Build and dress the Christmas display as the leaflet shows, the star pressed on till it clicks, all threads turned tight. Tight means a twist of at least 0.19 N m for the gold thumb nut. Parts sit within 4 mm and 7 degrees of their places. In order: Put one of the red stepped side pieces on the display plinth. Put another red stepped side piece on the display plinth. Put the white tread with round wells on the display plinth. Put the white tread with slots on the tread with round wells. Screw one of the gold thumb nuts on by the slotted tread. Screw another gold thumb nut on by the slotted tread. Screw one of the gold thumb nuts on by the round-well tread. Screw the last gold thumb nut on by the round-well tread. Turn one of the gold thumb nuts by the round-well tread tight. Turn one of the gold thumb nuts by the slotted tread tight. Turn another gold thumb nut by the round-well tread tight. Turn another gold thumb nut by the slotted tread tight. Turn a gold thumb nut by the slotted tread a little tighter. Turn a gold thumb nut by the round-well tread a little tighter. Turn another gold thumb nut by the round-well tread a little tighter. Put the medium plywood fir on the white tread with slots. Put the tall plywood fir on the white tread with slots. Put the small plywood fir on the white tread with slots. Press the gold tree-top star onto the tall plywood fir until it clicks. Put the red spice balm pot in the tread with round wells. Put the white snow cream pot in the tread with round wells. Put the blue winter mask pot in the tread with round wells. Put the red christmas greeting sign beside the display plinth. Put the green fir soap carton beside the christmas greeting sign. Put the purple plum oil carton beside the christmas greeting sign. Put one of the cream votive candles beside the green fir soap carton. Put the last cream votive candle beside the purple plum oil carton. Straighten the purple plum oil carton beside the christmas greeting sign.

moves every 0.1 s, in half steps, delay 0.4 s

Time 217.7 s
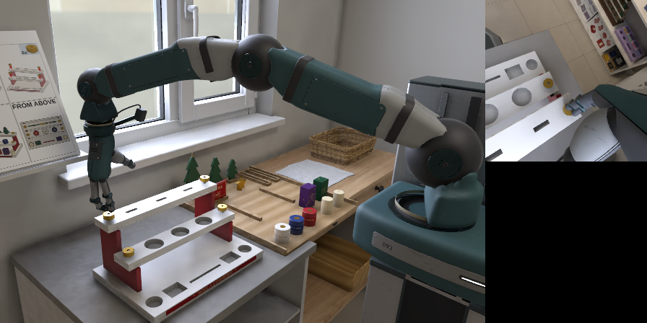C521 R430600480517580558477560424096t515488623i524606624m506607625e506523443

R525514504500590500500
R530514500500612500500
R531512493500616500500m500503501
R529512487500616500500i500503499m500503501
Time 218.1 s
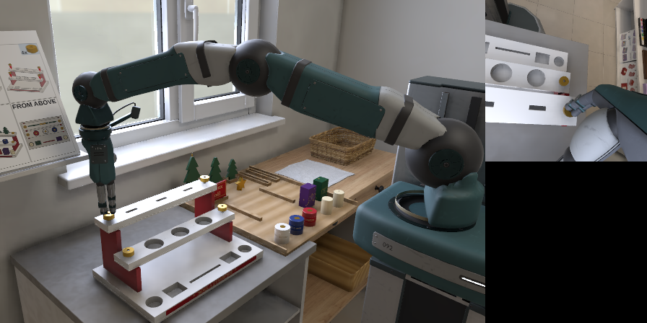C521 R425601480488580559515560422096t515488623i524605624m507605625e505525442

R525514482499616499500i500503499m500503501
R523514478499616499500
R518514475497614497500i500499500
R512514472497614497500i500499500
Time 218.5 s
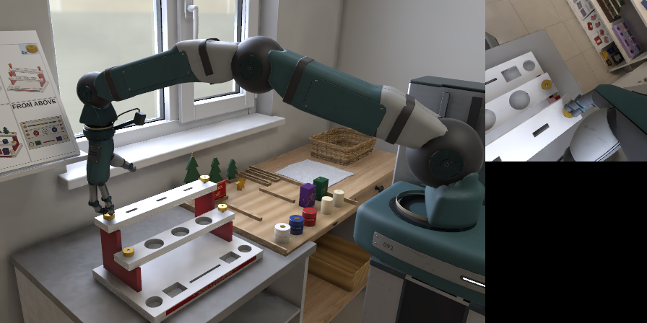C521 R432601478531580552458560432096t515488623i524604625m506605624e506523443

R508514473496606496500m499502502
R506514483497568494500
Rm498501502
hold
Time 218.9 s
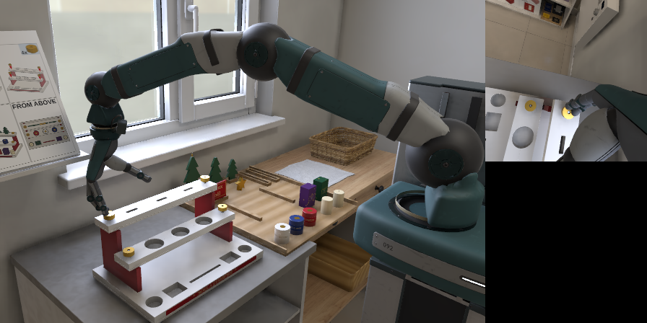C521 R436601471557581511420558487096t515488623i524606624m507606624e509517443

Rm497501501
Rm497501501
hold
Rm496501501
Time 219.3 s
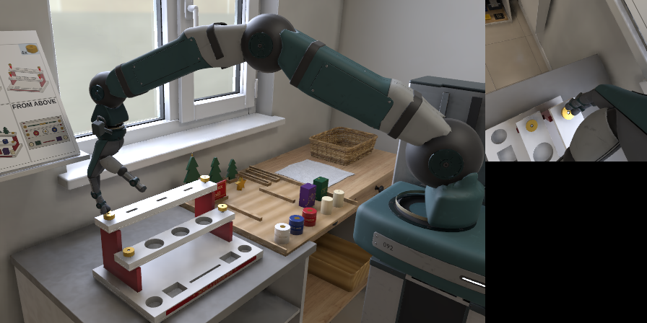C521 R436601466554582482422557526096t515488623i524606624m508607625e510514442

Rm496500501
hold
R511512500
R511502500m496500501
R510488499
R507466502497504494500
R503450500m501499499
R501466499m503499499
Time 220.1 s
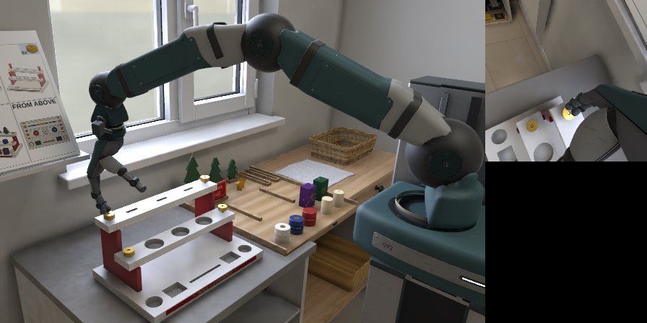C521 R436601466555582482422558526096t515488623i524606624m506608626e510514442

R500488500
hold
hold
hold
